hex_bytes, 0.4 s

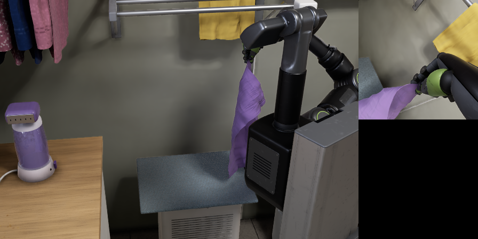R 236 583 1425, -8 99 12, -58 -14 80, 0, tips 8 47 110, 24 52 110, 9 58 117, -12 48 55, -26 46 51. Camera 1149, 0 50 87, 100 1 0

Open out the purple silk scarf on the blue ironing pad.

74E7237B88087F27CFFFF800800800800800800800800800800800800800800800
